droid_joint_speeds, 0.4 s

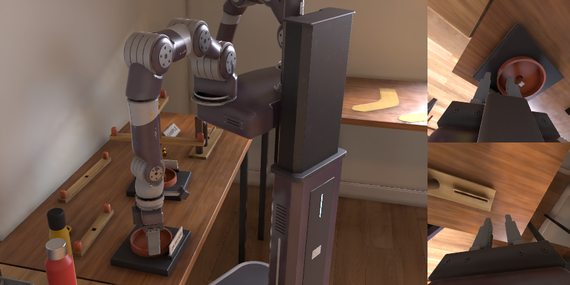R joints 6 37 50 71 -1 22 116, 448 -230 104, 0 -1 -100, 85 -52 1, 30. L joints 107 56 20 104 -21 0 -26, -34 504 59, 0 0 -100, 86 -51 0, 36. Torso joints 779. Base. Camera -903 1137 856, 64 -63 -43, -70 -71 -1

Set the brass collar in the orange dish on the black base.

[0.00, 0.00, 0.00, 0.00, 0.00, 0.00, 0.00, 0.68, -0.16, 0.03, -0.46, 0.39, 0.13, 0.03, 0.06, 0.30, 0.000, 0.000, 0.000, 0.000]
